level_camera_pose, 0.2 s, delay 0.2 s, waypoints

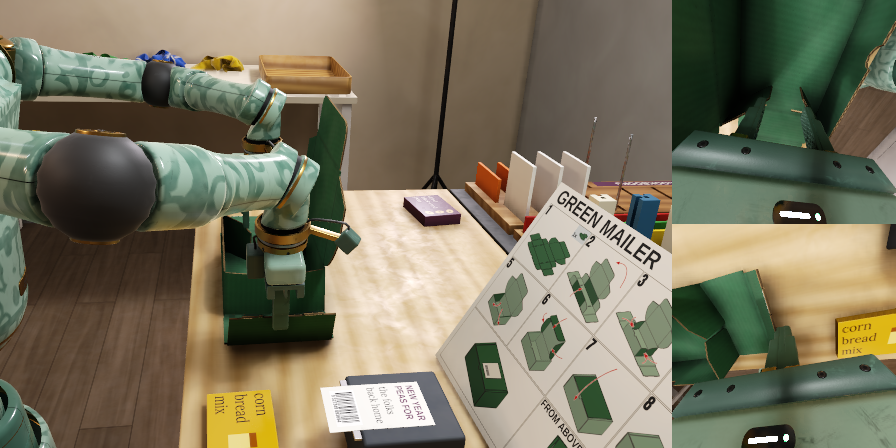R -55 470 777, -2 99 11, 17 11 -98, 0. L -112 463 1107, 1 100 1, -99 1 -16, 50. Base. Camera 542, 2 39 92, 100 -4 0
R486617444498599511517511402000 L472616527501600501401501484050 B500500500

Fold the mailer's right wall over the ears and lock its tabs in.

R486610452498599513517513402000 L473619527502600501401502485050
